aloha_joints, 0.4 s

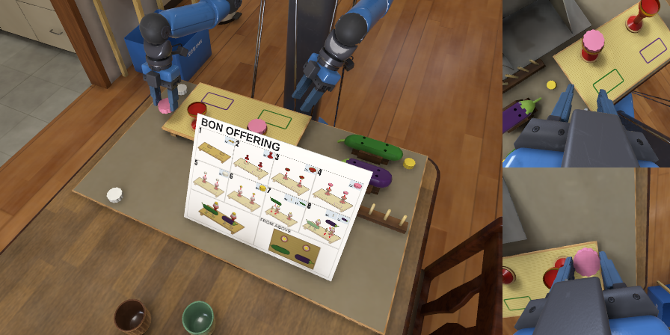R joints 6 -3 112 1 -98 -6, 447 -248 870, 18 0 -98, 0 -100 0, 49. L joints -4 -34 135 20 -79 -41, 309 128 903, 36 -35 -86, -70 -71 0, 46. Torso joints 726. Base. Camera 1035 345 1595, -53 -28 -80, -44 90 -3
[-0.063, -0.585, 2.364, 0.343, -1.375, -0.712, 0.49, 0.100, -0.060, 1.950, 0.019, -1.711, -0.100, 0.52, 0.726, 0.000, 0.000, 0.000]

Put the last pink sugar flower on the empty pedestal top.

[-0.063, -0.584, 2.364, 0.343, -1.375, -0.711, 0.49, -0.123, -0.134, 2.088, -0.018, -1.782, 0.108, 0.48, 0.726, 0.000, 0.000, 0.000]
